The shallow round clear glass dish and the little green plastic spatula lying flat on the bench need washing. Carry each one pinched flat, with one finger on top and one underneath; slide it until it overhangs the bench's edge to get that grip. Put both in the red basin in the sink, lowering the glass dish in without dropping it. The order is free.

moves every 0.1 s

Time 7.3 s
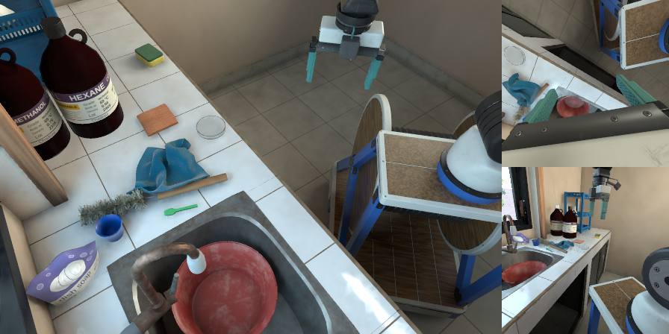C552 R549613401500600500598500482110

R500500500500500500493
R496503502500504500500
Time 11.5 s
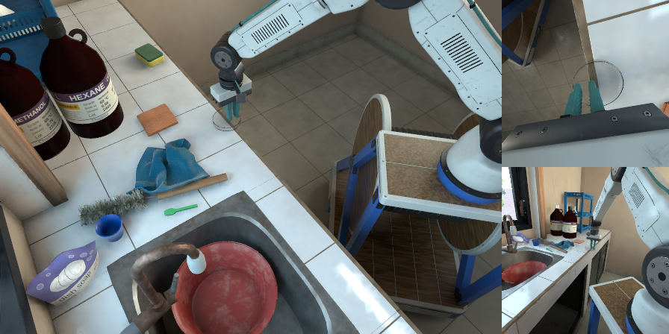C552 R489684449500600500417500443014

hold
R499490499
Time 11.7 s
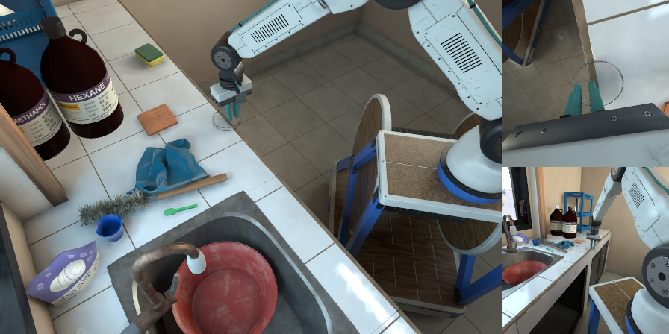C552 R489684449500600500417500443014

R498479500498500502509
R498469509493500509500
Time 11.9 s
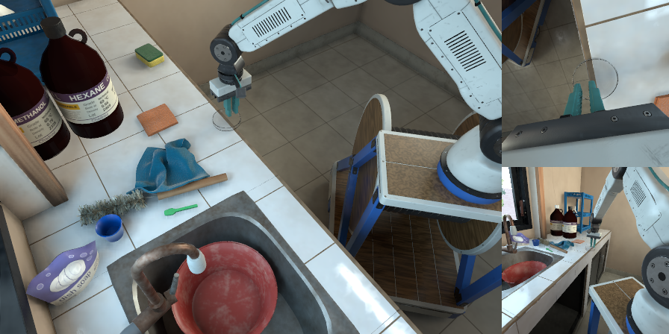C552 R489678449497600498418496443014

R499464519487499515524
R501462524483499520500
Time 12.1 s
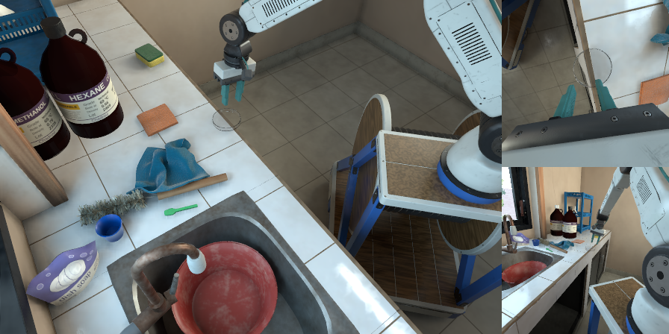C552 R488670454484598486420479444038

R502466524481498522500
R504474520481498523500
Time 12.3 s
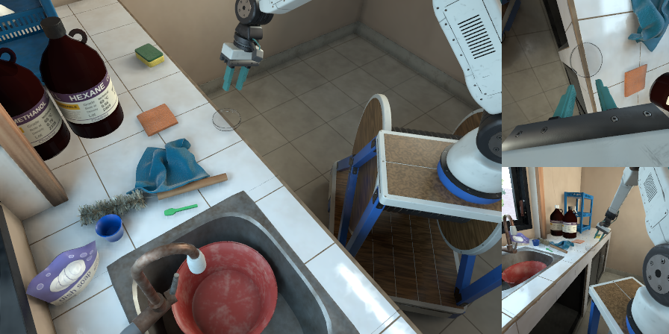C552 R489663459468591472426458448038

R506487514481498523500
R509501507481497524500
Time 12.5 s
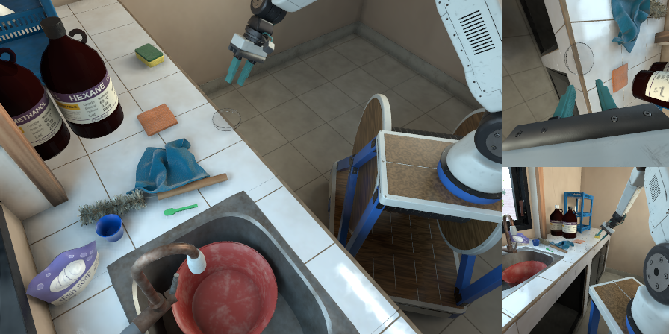C552 R491661462454579459436439454038

R510512502481497524500
R510520498481497524500
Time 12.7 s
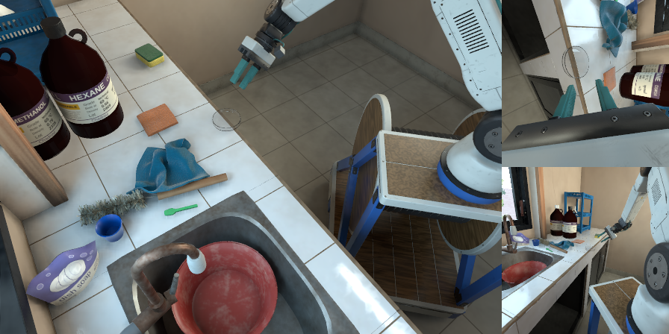C552 R493664462442562448449422463038

R510524497481497524500
R508528496481497524500
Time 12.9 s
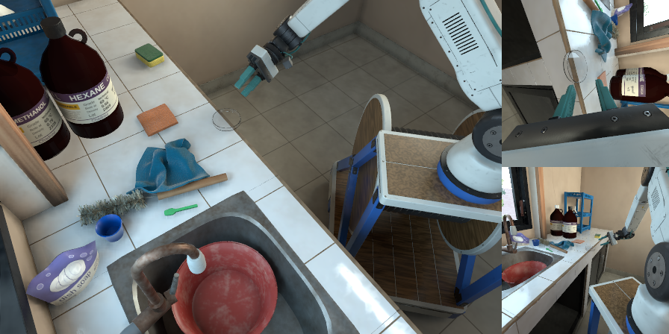C552 R495670461434543438466410474038

R506530495482497524500
R504530494483498523500
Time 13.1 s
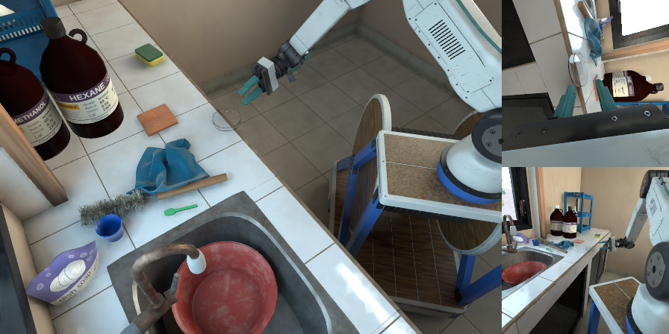C552 R497677460429522433483402487038

R502528493484498520500
R496519490490498513500
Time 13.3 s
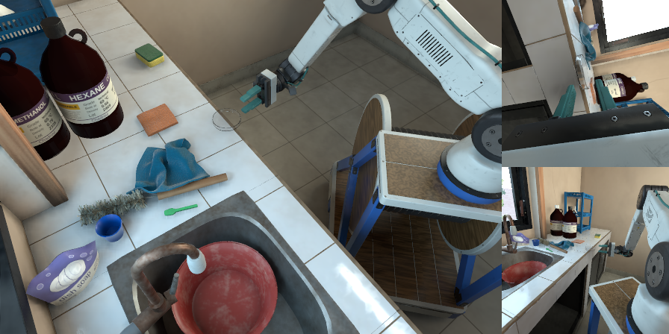C552 R497683458428504430497400497038

R491509488495499506500
R493502491498500502500
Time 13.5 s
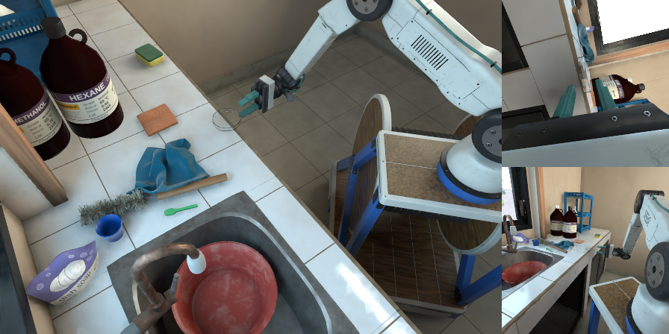C552 R494684456429500430500400500038

hold
R500500500
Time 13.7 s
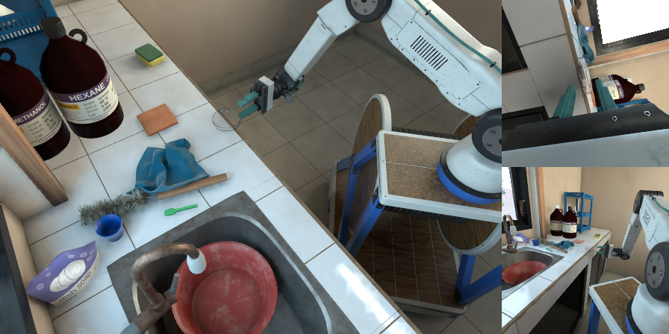C552 R494684455428500430500400500038

hold
hold
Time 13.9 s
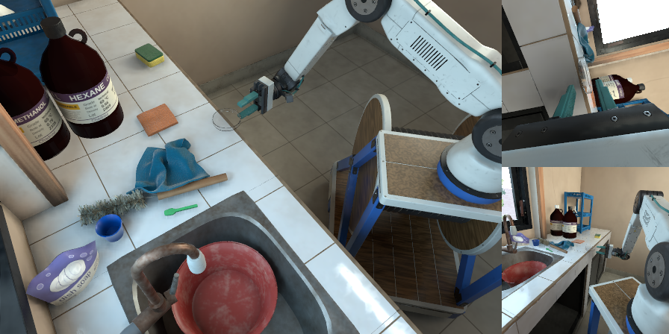C552 R494684456428500430500400500038

hold
R496500496
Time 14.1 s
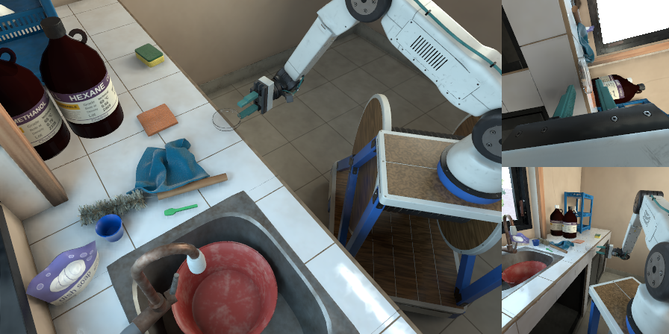C552 R494684455428500430500400500038

R492500492
R489500489
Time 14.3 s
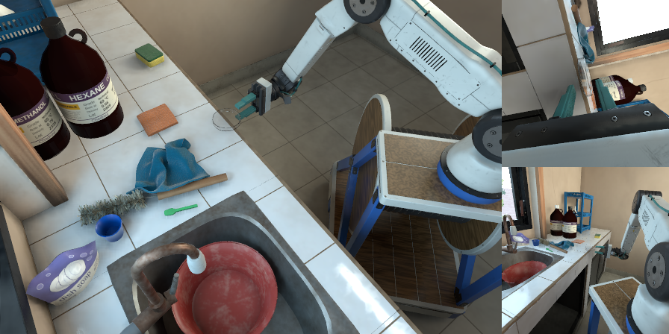C552 R492684453428500430500400500038

R487500488
R488500489
